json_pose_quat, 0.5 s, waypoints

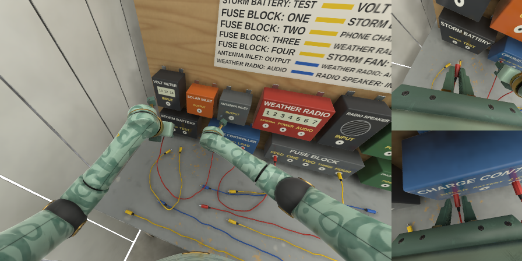R 581 -98 880, 54 -19 -82, -33 -94 0, 23. L 529 123 1018, 57 -9 -82, -15 -99 0, 11. Base. Head 0 47. Camera 115 0 1477, 68 0 -74, 0 -100 0
{"right": {"position": [0.581, -0.098, 0.880], "rotation": [0.052, 0.939, -0.161, 0.299], "gripper": 0.023}, "left": {"position": [0.529, 0.123, 1.018], "rotation": [0.021, 0.951, -0.075, 0.300], "gripper": 0.011}, "base": [0.000, 0.000, 0.000], "head": [0.000, 0.826]}

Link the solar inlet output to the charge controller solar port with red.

{"right": {"position": [0.569, -0.094, 0.892]}, "left": {"position": [0.530, 0.123, 1.018], "gripper": 0.000}, "base": [0.000, 0.000, 0.001]}
